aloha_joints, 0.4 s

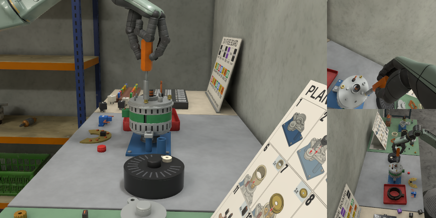R joints 21 10 113 -13 -89 18, 571 -218 265, 0 0 -100, 73 -69 0, 20, tips 19 38 148, 31 77 149, 8 77 149, -14 51 68. Torso joints 817. Base. Camera 237 -950 323, 45 86 -25, 89 -46 2
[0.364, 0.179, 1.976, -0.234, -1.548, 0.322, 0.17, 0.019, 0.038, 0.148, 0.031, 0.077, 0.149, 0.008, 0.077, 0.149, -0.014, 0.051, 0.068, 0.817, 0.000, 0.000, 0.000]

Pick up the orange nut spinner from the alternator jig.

[0.452, 0.174, 1.979, -0.008, -1.509, 0.015, 0.04, 0.021, 0.059, 0.141, 0.029, 0.066, 0.146, 0.007, 0.067, 0.146, -0.013, 0.050, 0.068, 0.817, 0.000, 0.000, 0.000]
